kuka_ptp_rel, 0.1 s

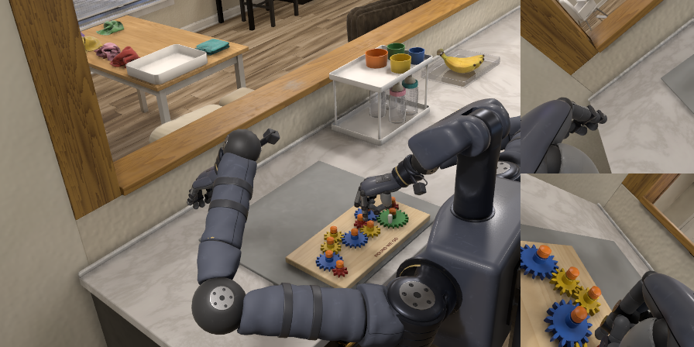R joints 77 93 -88 142 -125 35 -145, 408 -247 90, 22 13 -97, 84 48 26, 0, tips 21 44 80, 17 48 125, 6 43 75, -10 40 67, -22 39 60. L joints 104 42 -68 103 78 -96 51, 539 158 322, 1 0 -100, -99 13 -1, 96, tips 15 12 123, 21 -106 124, 4 -106 125, -13 -107 122, -28 -104 102. Torso joints 714. Base. Camera -274 999 1109, 55 -66 -52, -80 -59 -10

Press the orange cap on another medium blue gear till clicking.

R: PTP_REL {A1 -0.40, A2 -2.38, A3 0.08, A4 0.00, A5 -2.43, A6 1.25, A7 2.71}
L: PTP_REL {A1 0.09, A2 -0.01, A3 0.04, A4 0.22, A5 0.04, A6 -0.13, A7 0.20}
